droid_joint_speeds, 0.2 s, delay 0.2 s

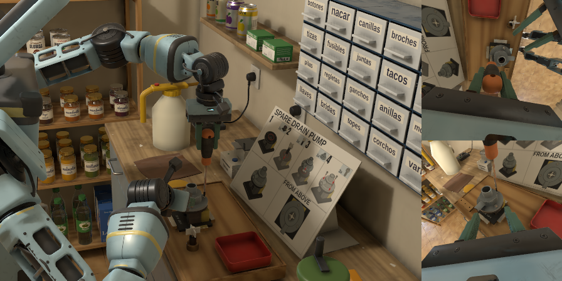R joints 40 43 -46 129 -138 55 16, 427 -75 156, 55 65 -53, 76 -65 0, 55. L joints 118 0 -108 59 -63 87 136, 519 -8 270, -1 1 -100, -99 14 1, 33. Torso joints 517. Base. Camera 79 -1225 877, 32 85 -42, 94 -33 3

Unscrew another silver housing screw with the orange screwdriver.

[0.00, 0.00, 0.00, 0.01, 0.00, 0.00, 0.00, 0.50, -0.09, 0.08, 0.21, 0.12, -0.25, 0.10, -2.14, 1.00, 0.000, 0.000, 0.000, 0.00]
